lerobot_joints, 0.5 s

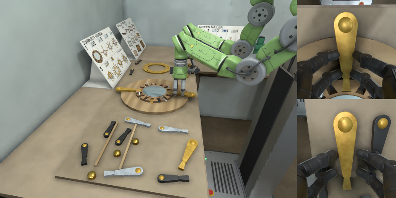R joints 25 -15 17 105 129 135 101, 352 -326 837, 0 0 -100, 100 6 0, 32, tips 18 -24 146, 18 24 146, -18 24 146, -18 -24 146. L joints -32 -10 32 83 53 -137 -8, 384 0 851, -4 0 -100, 3 100 0, 19, tips 19 16 146, 18 -19 146, -18 -14 145, -18 14 145. Torso joints 780. Base. Camera 398 822 1304, 15 -84 -52, -98 -17 0
{"right_j1.pos": 25.3, "right_j2.pos": -15.2, "right_j3.pos": 17.0, "right_j4.pos": 104.6, "right_j5.pos": 129.4, "right_j6.pos": 135.4, "right_j7.pos": 100.6, "right_grip.pos": 25, "right_thumb_x.pos": 18.4, "right_thumb_y.pos": -23.8, "right_thumb_z.pos": 146.3, "right_index_x.pos": 18.4, "right_index_y.pos": 23.8, "right_index_z.pos": 146.5, "right_middle_x.pos": -18.4, "right_middle_y.pos": 23.7, "right_middle_z.pos": 146.4, "right_ring_x.pos": -18.4, "right_ring_y.pos": -24.0, "right_ring_z.pos": 146.4, "left_j1.pos": -32.2, "left_j2.pos": -10.1, "left_j3.pos": 32.0, "left_j4.pos": 83.2, "left_j5.pos": 52.9, "left_j6.pos": -136.6, "left_j7.pos": -7.7, "left_grip.pos": 15, "left_thumb_x.pos": 18.6, "left_thumb_y.pos": 16.4, "left_thumb_z.pos": 146.1, "left_index_x.pos": 18.4, "left_index_y.pos": -19.0, "left_index_z.pos": 146.0, "left_middle_x.pos": -18.4, "left_middle_y.pos": -13.8, "left_middle_z.pos": 145.1, "left_ring_x.pos": -18.4, "left_ring_y.pos": 13.7, "left_ring_z.pos": 144.8, "t1.pos": 779.8, "forward.pos": 0.0, "left.pos": 0.0, "turn_left.pos": 0.0}

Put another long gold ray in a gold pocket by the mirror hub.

{"right_j1.pos": 25.2, "right_j2.pos": -15.1, "right_j3.pos": 17.0, "right_j4.pos": 104.4, "right_j5.pos": 129.2, "right_j6.pos": 135.4, "right_j7.pos": 100.4, "right_grip.pos": 18, "right_thumb_x.pos": 18.4, "right_thumb_y.pos": -18.6, "right_thumb_z.pos": 146.3, "right_index_x.pos": 18.4, "right_index_y.pos": 19.5, "right_index_z.pos": 146.3, "right_middle_x.pos": -18.4, "right_middle_y.pos": 19.5, "right_middle_z.pos": 146.3, "right_ring_x.pos": -18.4, "right_ring_y.pos": -18.1, "right_ring_z.pos": 146.5, "left_j1.pos": -32.2, "left_j2.pos": -10.2, "left_j3.pos": 32.1, "left_j4.pos": 83.2, "left_j5.pos": 52.9, "left_j6.pos": -136.6, "left_j7.pos": -7.4, "left_grip.pos": 16, "left_thumb_x.pos": 18.6, "left_thumb_y.pos": 17.7, "left_thumb_z.pos": 146.1, "left_index_x.pos": 18.4, "left_index_y.pos": -20.3, "left_index_z.pos": 146.0, "left_middle_x.pos": -18.4, "left_middle_y.pos": -15.0, "left_middle_z.pos": 145.1, "left_ring_x.pos": -18.4, "left_ring_y.pos": 15.0, "left_ring_z.pos": 144.9, "t1.pos": 779.7, "forward.pos": 0.1, "left.pos": 0.0, "turn_left.pos": 0.0}
